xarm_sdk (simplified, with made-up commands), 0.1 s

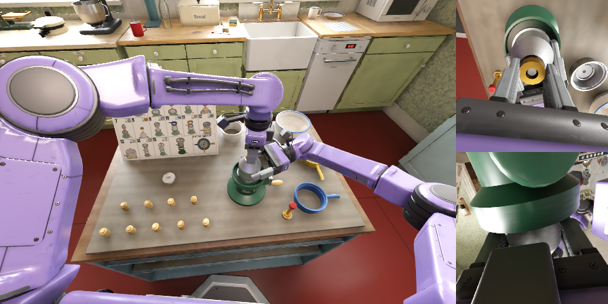R 479 -45 152, -39 91 -12, -92 -40 0, 72. L 479 -46 220, 0 1 -100, 100 -7 0, 35. Base. Camera 127 5 641, 65 4 -76, 6 -100 0
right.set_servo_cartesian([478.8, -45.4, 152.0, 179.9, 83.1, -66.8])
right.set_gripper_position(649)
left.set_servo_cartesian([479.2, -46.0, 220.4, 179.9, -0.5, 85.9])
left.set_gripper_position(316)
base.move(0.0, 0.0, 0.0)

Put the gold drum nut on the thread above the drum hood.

right.set_servo_cartesian([478.9, -45.3, 151.9, 179.6, 83.1, -67.2])
right.set_gripper_position(557)
left.set_servo_cartesian([479.5, -46.0, 219.5, 180.4, -0.2, 48.2])
left.set_gripper_position(226)
base.move(-0.1, 0.0, 0.0)
